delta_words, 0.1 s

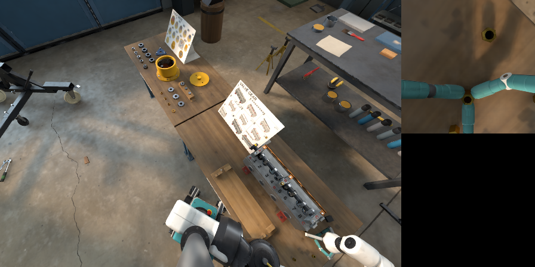R 625 1033 -146, 0 100 0, -75 0 -66, 10, tips 0 -11 168, 9 5 168, -11 6 168. Base. Camera 1014, -1 89 45, 100 1 0

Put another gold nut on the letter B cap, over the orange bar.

R right 0 tipaway 0 close 10t500508495i490494494m510494494 B500500500
